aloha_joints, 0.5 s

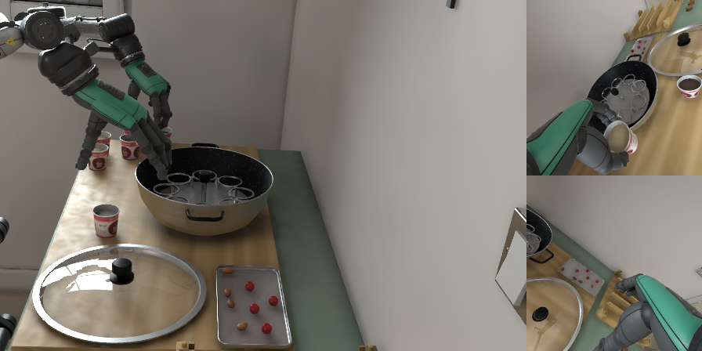R joints 14 103 17 111 96 -73 25, 465 -384 322, 0 0 -100, 100 0 0, 96, tips 15 -12 123, 21 106 124, 4 106 125, -13 107 122, -28 104 102. L joints 85 66 -68 124 78 -67 23, 467 151 184, -1 0 -100, -81 58 1, 46, tips 15 -15 125, 24 -76 126, 6 -75 125, -10 -41 61, -21 -40 55. Torso joints 239. Base. Camera 557 -1308 744, 12 90 -42, 99 -9 9
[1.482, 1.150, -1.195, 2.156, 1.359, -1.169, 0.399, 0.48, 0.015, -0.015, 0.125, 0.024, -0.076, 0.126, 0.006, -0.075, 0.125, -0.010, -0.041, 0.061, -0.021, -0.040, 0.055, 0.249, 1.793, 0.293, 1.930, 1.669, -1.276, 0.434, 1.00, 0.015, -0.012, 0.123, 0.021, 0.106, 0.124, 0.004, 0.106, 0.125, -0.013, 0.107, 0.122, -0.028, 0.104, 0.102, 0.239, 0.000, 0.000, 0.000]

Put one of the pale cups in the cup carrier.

[1.544, 0.777, -1.288, 1.940, 1.201, -1.217, 0.558, 0.32, 0.016, -0.020, 0.124, 0.023, -0.072, 0.125, 0.006, -0.073, 0.125, -0.010, -0.041, 0.060, -0.021, -0.040, 0.056, 0.252, 1.795, 0.296, 1.929, 1.672, -1.279, 0.434, 1.00, 0.015, -0.012, 0.123, 0.021, 0.106, 0.124, 0.004, 0.106, 0.125, -0.013, 0.107, 0.122, -0.028, 0.104, 0.102, 0.237, 0.000, 0.000, 0.000]
